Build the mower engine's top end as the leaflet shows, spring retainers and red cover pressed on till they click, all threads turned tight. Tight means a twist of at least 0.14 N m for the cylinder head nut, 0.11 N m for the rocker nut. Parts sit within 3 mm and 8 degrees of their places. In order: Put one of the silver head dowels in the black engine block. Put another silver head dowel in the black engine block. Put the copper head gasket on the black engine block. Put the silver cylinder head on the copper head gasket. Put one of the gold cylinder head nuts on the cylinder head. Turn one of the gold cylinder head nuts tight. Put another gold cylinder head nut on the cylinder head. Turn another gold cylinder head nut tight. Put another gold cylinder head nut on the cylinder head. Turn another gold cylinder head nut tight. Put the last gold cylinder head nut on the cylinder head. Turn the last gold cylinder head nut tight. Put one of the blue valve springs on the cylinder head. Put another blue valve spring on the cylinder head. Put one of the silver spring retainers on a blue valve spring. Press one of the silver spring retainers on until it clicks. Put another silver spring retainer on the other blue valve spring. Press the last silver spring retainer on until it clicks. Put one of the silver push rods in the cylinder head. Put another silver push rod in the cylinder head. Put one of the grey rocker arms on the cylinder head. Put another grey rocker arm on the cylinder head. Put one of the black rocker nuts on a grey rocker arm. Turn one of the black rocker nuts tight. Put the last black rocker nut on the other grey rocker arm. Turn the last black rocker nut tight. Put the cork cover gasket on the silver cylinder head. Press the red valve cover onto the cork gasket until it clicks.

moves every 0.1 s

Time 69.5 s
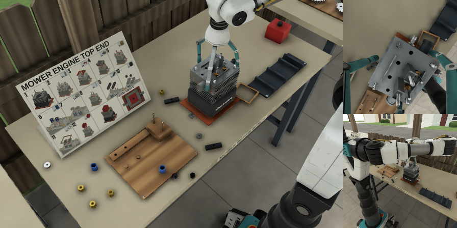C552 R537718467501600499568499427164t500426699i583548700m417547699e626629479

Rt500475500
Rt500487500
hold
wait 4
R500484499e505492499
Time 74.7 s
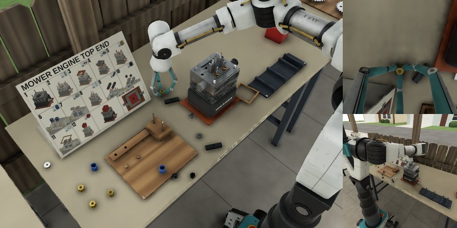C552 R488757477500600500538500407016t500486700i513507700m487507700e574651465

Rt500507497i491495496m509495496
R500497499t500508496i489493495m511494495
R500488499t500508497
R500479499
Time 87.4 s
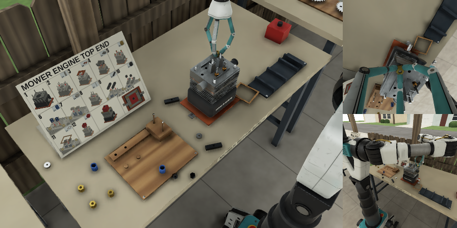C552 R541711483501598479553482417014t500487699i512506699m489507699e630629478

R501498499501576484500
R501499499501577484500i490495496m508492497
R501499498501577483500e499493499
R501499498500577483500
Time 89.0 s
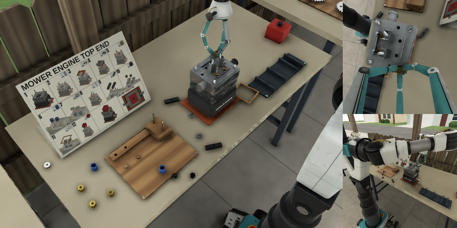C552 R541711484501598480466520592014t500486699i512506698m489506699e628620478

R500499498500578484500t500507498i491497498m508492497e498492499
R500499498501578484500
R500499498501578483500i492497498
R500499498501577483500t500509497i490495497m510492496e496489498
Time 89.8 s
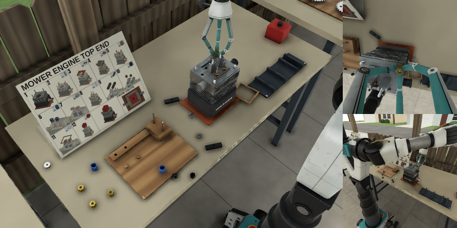C552 R541711483501598479596505528014t500487699i512506698m488506699e627614477

Rt500498500i501501500
Rt500498500i501501500m498501500
Rt500497500i501501500m498501500
Rt500496500i503502500m496502500
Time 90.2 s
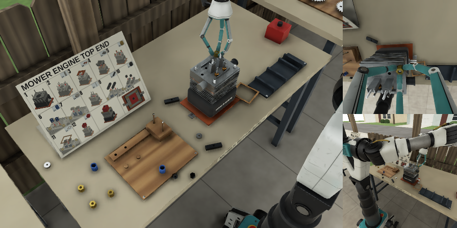C552 R541711483501598479599502516019t500484698i514508699m486507700e626614476

Rt500497500
Rm497502500
Rt500499501
Rt500499501i501501501
R500496499498500500500t500499501
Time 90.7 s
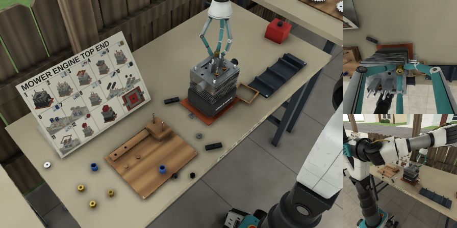C552 R541711483501598479599502516027t500480699i517509699m482510700e626614477

R500493500497500500500t500499500
R500493500497500500500
hold
hold
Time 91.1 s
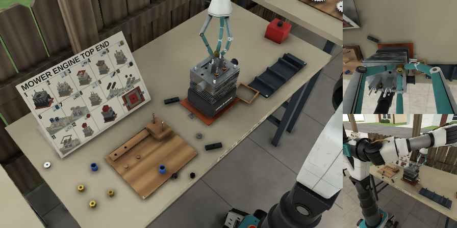C552 R541709484501597476599503516029t500479699i518510700m482510700e626614477

hold
hold
R500498498499478505500e500501500
R500498498499456511500
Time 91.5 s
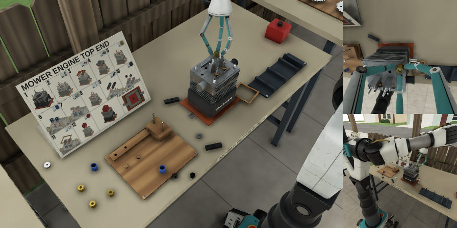C552 R541709483501597476597505525029t500479699i518510700m482510700e626614477

R500498498499437516500
R500499499500429518500
R501499499500427519500e504511502
R501499499500426519500
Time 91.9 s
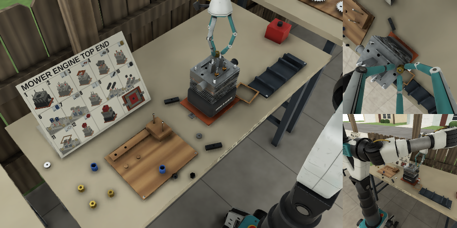C552 R541709484501597476553520583029t500479699i518510700m482510700e627617477

R500499498499426519500
R500499498499425518500
R500499499499425518500e502510501
R500499499500425519500
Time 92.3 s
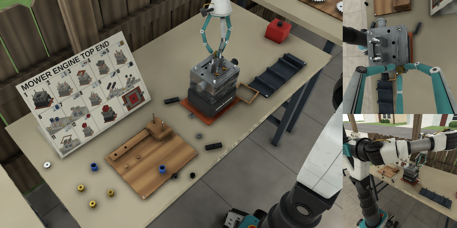C552 R541709484501597475474524593029t500479699i518510700m482510700e628621478

R500498498499425519500
R501499498499425519500e501507501
R500498499499425519500
R500499499500425519500
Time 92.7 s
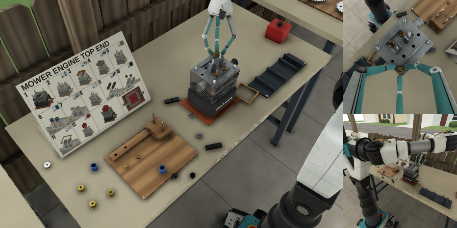C552 R541709483501597475411512544029t500479699i518510700m482510700e628623478

R500498498500425519500
R500499498500426519500e501508501
R500499498499426519500
R500498499499425519500
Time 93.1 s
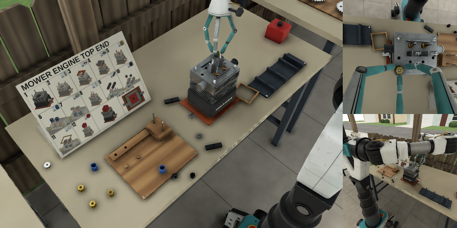C552 R541709483501597475406492467029t500479699i518510700m482510700e629625478

R500499498500425518500e501506500
R500498499500425519500
R500499498500425519500
R500499498499425519500
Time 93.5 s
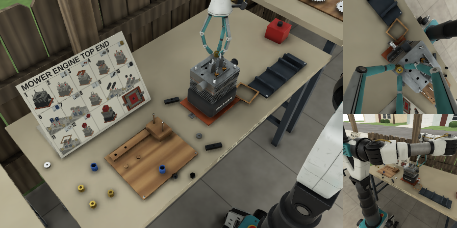C552 R541709483501597476461478411029t500479699i518510700m482510700e629627478

R501499498499425519500e501507501
R500499499500425519500
R500502498500426519500
R500505498500429518500t500502500i497498500m503499500e500506501
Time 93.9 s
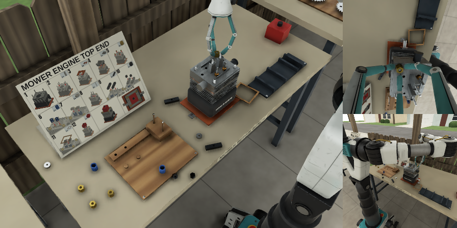C552 R541709483501597476541477412029t500479699i518510700m482510700e629630478

R500504498502447513500t500505500i495497500m505498500
R500502497504469507500
Rt500505500i495497500m505497500
Rt500505500m504498500
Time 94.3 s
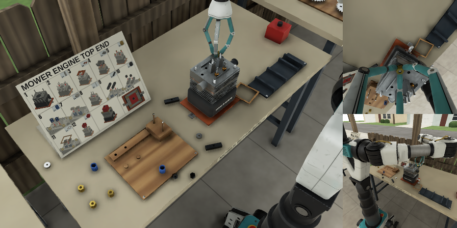C552 R541711483501598479571484432017t500485699i513507700m487507700e630630478

Rt500501500i497498499m502499499
Rt500505498i491496496m507496497
Rt500507497i488493495m511494496
Rm510494496
R500499499500503499500i489494496
R500499499500522495500
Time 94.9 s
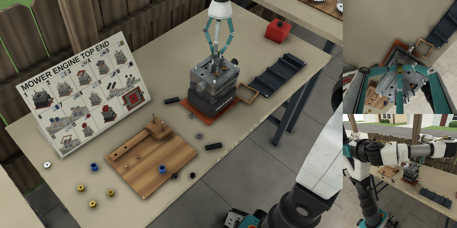C552 R541711483501598479571485432014t500486699i512507699m489507699e630630478

R500499499501544491500
R501499499501562487500
R501499498501570485500
R501499498501573484500
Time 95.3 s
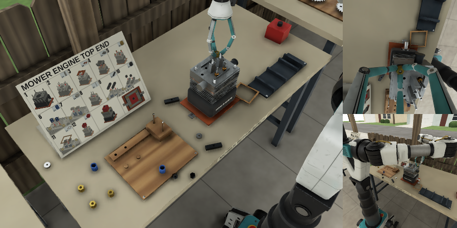C552 R541711483501598479525480405014t500487699i512506700m489507699e630630478

R501499498501575484500e499492499
R501499498501575484500
R501499498501575484500t500507498i487495495m509493497e499490499
R500499498500575484500t500508497i486494494m510492496
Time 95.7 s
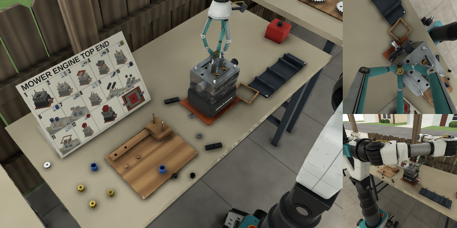C552 R541711483501598480446483417014t500486699i512506700m489507699e630628478

R500499498500575484500t500509497i484493494m512491495e499492499
R500498498500575484500t500510497
R500498498501575484500t500506498i488495495m507494497
R500498498501575484500t500507498m508493497e500493499
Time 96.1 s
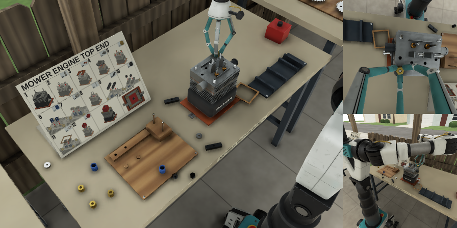C552 R541711483501598479402497482014t500486699i512506700m489507698e629626478

R501499498501576484500t500506498
R501499498500576484500i489496496m508493498
R501499498500576484500e500494499
R500499498500575484500t500507498i488495496m508493497
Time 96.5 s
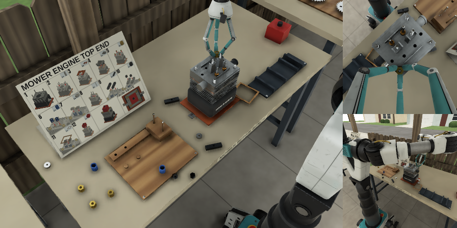C552 R541711483501598479420513558014t500486699i512506699m489507699e629624478

R500499498500575484500t500509497i487494495m510491496
R500499498501575484500t500510496i485493494m512490495e498492499
R500499498501575484500i485493494m513490494
R501499498501575484500
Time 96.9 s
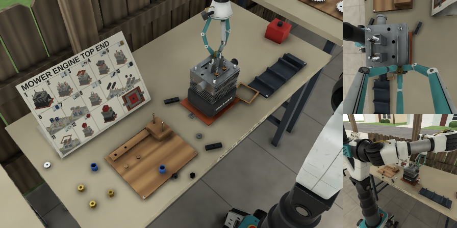C552 R541711483501598479489521597014t500486699i511506699m489507699e628621478

R501499498500575484500e498493499
R500499498500575484500
R500499498500576484500e497489498
R500499498501576484500
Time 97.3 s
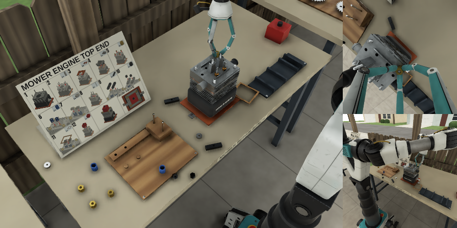C552 R541711484501598479565515575014t500486698i511506698m488507699e628619477

R500499497501572485500t500508498i489495497m510492496
R500499497500553489500t500502499i496498499m504497498
R500499498500531493500t500499500i501500500m500500499
R500499498t500498500i501501500m499501500
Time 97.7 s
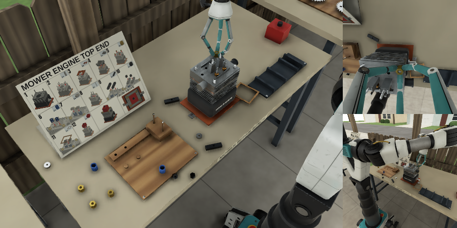C552 R541711483501598479598504521015t500486698i512506699m488507699e627616477

Rt500498500i501501500m498501500
Rt500497500i501501500m498501500
Ri502502500m497501500
Ri502502500
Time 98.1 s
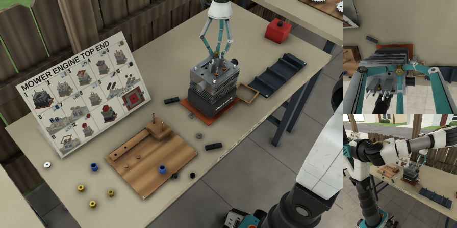C552 R541711483501598479598503517021t500483698i514507698m485509699e627616477

Ri502502500
R500495499498500500500
R500493500496500500500
R500493500i501501500m499501500
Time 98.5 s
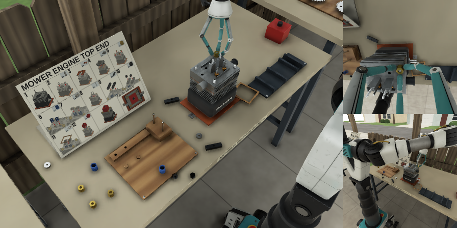C552 R541710483501597477598503517024t500482698i516509698m484509699e627616477

R500495499t500498501i501501501
Ri502501501m498501500
Rt500498501
Ri501501500
Rt500499500
R500498498500496501500
